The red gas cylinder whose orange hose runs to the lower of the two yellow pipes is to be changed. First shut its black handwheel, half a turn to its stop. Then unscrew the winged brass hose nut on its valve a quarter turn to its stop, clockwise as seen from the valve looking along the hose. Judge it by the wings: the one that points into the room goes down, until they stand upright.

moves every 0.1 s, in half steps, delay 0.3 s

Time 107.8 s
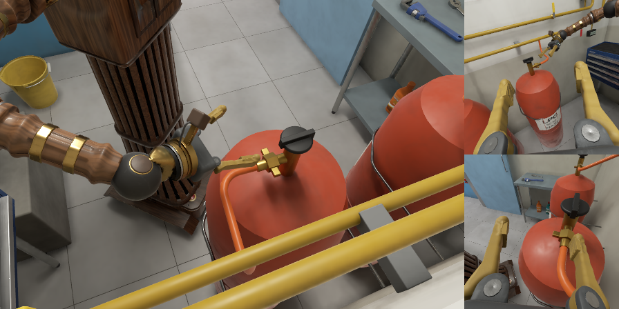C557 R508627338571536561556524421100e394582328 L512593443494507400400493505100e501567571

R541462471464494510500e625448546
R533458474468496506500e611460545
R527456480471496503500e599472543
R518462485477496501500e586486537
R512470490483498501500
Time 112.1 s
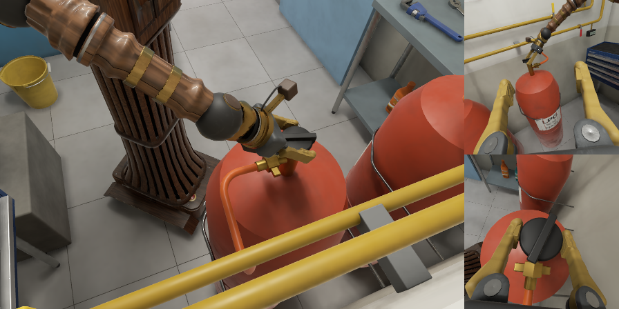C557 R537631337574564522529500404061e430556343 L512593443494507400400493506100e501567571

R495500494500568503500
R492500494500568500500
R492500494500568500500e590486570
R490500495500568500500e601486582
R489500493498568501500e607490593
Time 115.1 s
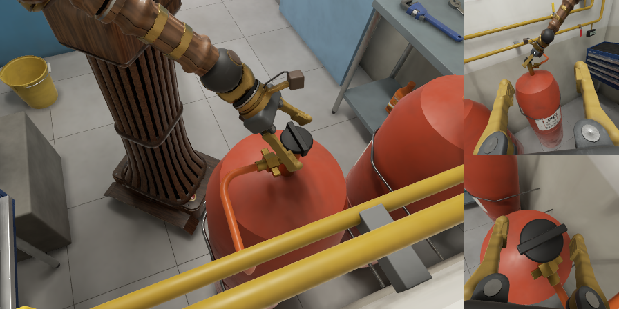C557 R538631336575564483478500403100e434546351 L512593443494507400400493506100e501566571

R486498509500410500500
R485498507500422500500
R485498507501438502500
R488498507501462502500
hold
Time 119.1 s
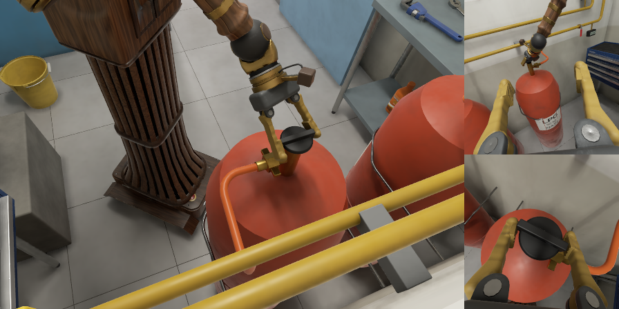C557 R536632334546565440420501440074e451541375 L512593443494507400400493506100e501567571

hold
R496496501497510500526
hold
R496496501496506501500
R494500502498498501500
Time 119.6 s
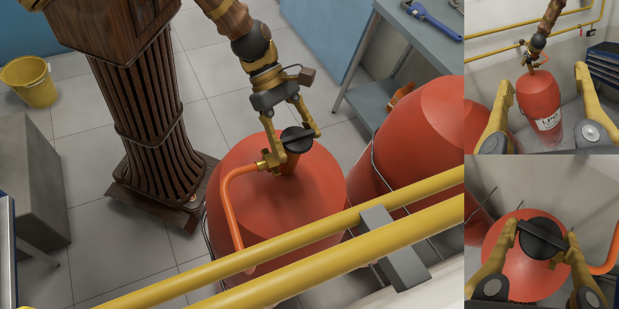C557 R536632334546565440420501440074e452541375 L512593443494507400400493506100e501567571

R491498502498484501500
R488496505500470500500
R485492510500450500500
R477490517500434500500
R467492520500424500500
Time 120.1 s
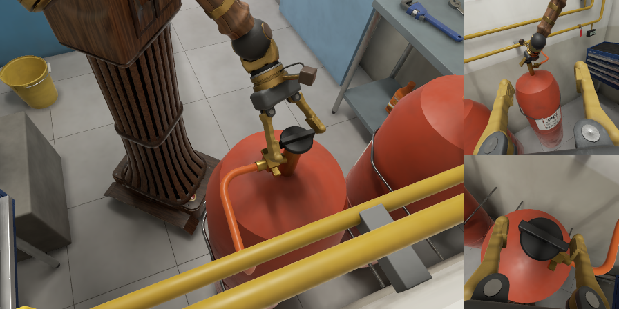C557 R536631334547565440422500438100e452541375 L512593443494507400400493506100e501567571

R455496517500420500500
R448504510500420500500
R447512503502420499500
R451526492501418502500
R456542482501418502500
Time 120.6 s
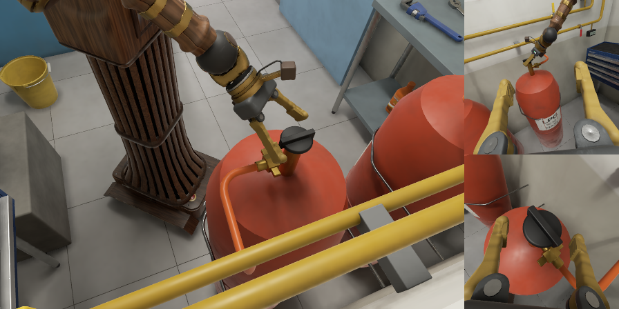C557 R532629338570564469460500409100e435540358 L512593443494507400400493506100e501567571

R467558473501418502500
R477568470500422500500
R487562475500442500500
R490550485500464500500
R492528496
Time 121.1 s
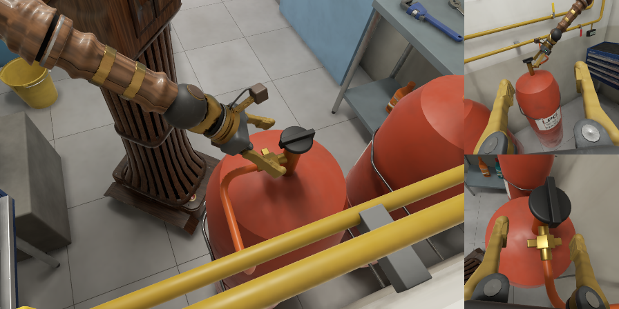C557 R525635336576564508511500401100e417554339 L512593443494507400400493506100e501567571

hold
hold
hold
hold
R494496500500500500460
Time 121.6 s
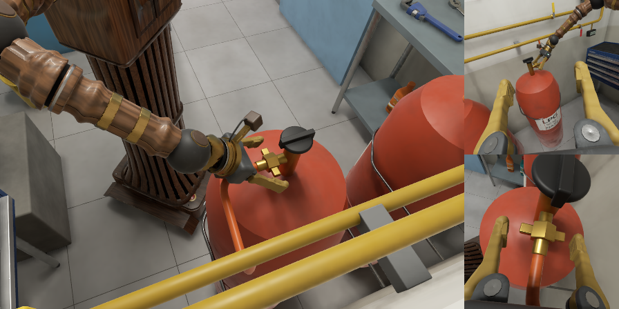C557 R524645333571564529538500407100e418567334 L512593443494507400400493506100e501567571

R494496500500500500460
R494496500500500500460
R494498500500502500460
R494498500498502501460
R494498500498502501490
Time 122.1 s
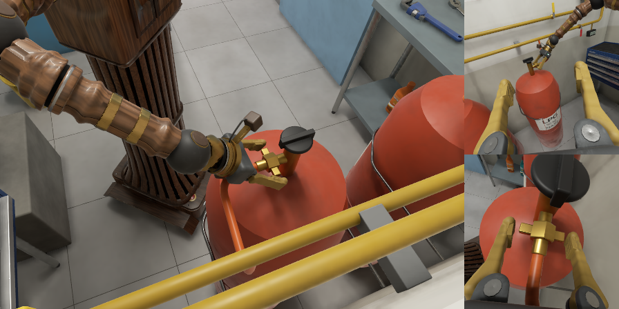C557 R524645333571564529538501407073e418567334 L512593443494507400400493506100e501567571

R494498500490502498490
R496498498478502492490
R495498497462502485500
R495498494449502480500
R495498494439500478500
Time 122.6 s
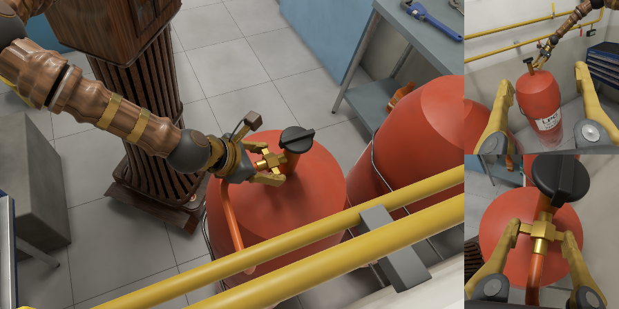C557 R524645333571564528538498407067e418567334 L512593443494507400400493506100e501567571

R495496494437500475500
R495496494435500476500
R495496494435500476500e516544491
R495496494437500475500e522548492
R496496495437500475500
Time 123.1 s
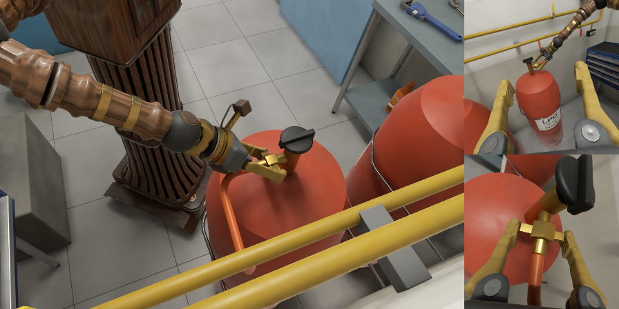C557 R524645332581559504534459415067e413568332 L512593443494507400400493506100e501567571

R496496495437500475500
R496496495434500474500
R496496495434500474500
R495496497434500474500
R495496497437500475500
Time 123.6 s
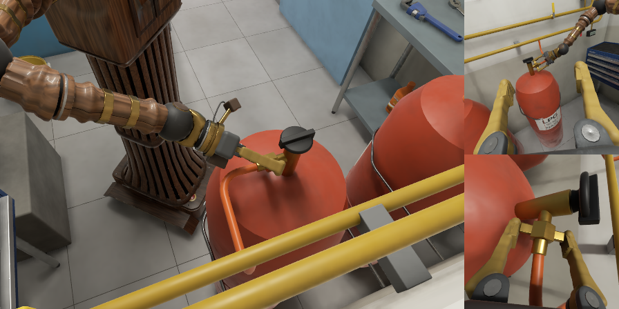C557 R524644331589542483525424440067e411575330 L512593443494507400400493506100e501566571

R495494497437500475500
R496496498441500476500
R494496500451500479500
R494496500466500484500
R494498500
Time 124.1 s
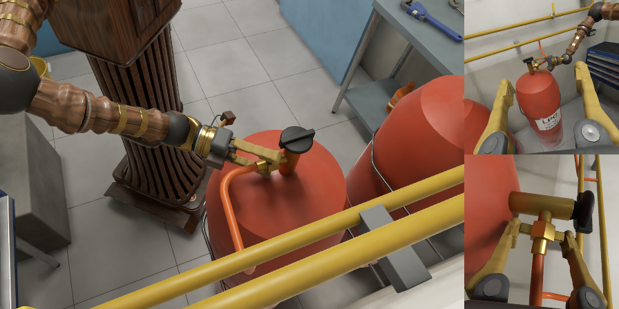C557 R525643331595511470507401485067e416583330 L512593443494507400400493506100e501567571

hold
hold
hold
R494498500492500496513
hold
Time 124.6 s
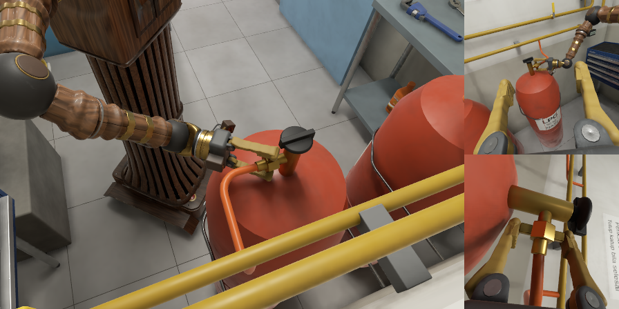C557 R525642331595500469500400501067e420586331 L512593443494507400400493506100e501567571

R494500500
hold
R488498505
R476498509
R449498517
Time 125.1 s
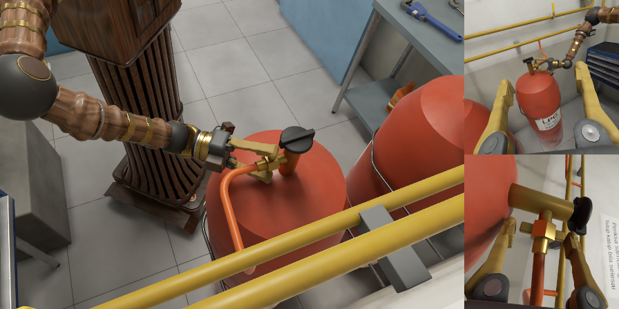C557 R524643330595498469499400503080e420587331 L512593443494507400400493506100e501567571

R414498528
R388486537
R373470542
R382460540
R396462535
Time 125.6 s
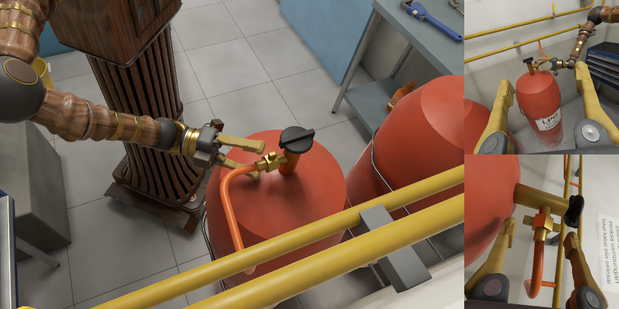C557 R516643333595498469499400504080e416587330 L512593443494507400400493506100e501566571

R423474526
R453486516
hold
hold
hold
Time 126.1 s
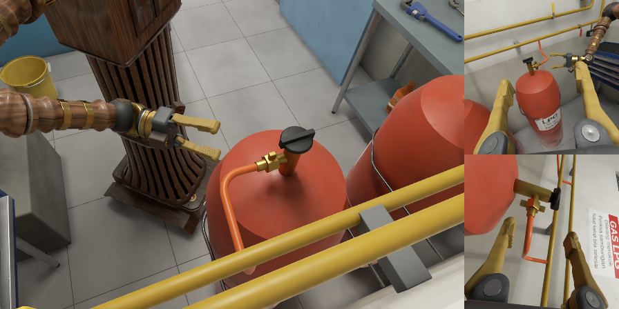C557 R495636340595498469499400504080e393587328 L512593443494507400400493506100e501566571

hold
hold
hold
R493498498
R492498496
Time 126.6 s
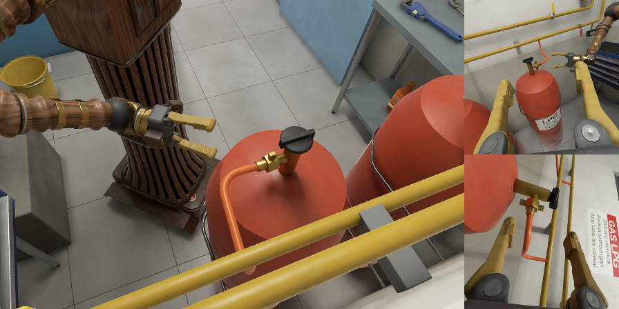C557 R494636341595497469498400504080e390588328 L512593443494507400400493506100e501567571

hold
hold
hold
hold
hold
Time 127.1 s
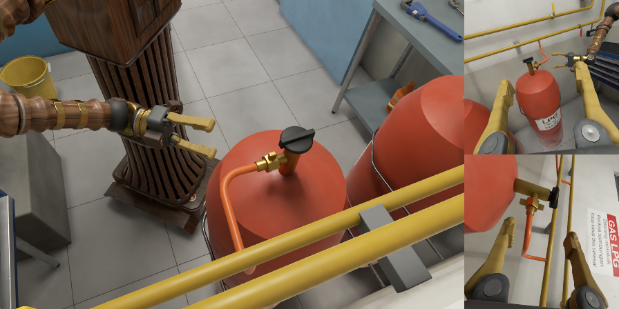C557 R493636340595497469498400504080e389588328 L512593443494507400400493506100e501567571

hold
hold
hold
hold
hold
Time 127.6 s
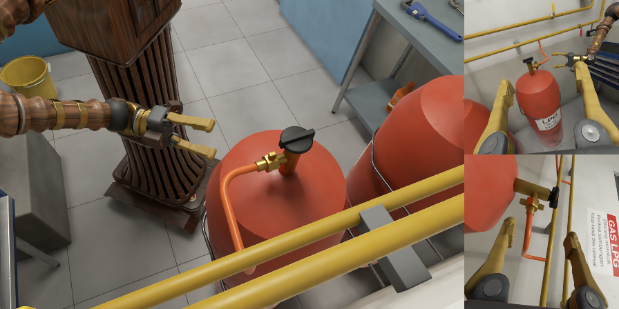C557 R493636340595497469498400504080e389588328 L512593443494507400400493506100e501567571

hold
hold
hold
hold
hold
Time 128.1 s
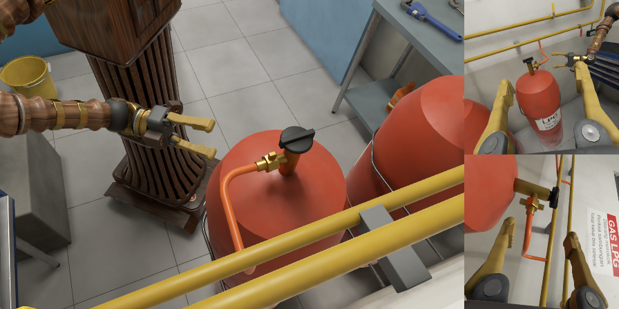C557 R493636340595497469498400504080e389588328 L512593443494507400400493506100e501567571

hold
hold
hold
hold
hold
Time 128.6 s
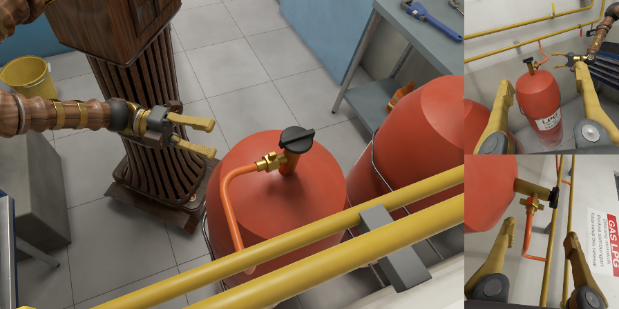C557 R493636340595497469498400504080e389588328 L512593443494507400400493506100e501567571

done
